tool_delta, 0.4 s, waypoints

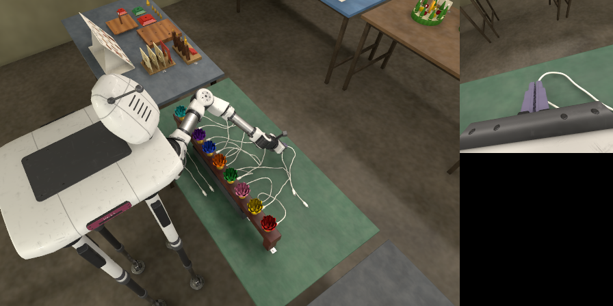R 274 1407 1020, 61 70 37, 53 -1 -85, 2. Base. Camera 2248, -2 82 57, 100 2 0

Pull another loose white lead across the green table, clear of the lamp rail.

R489492515500500500498 B500500500
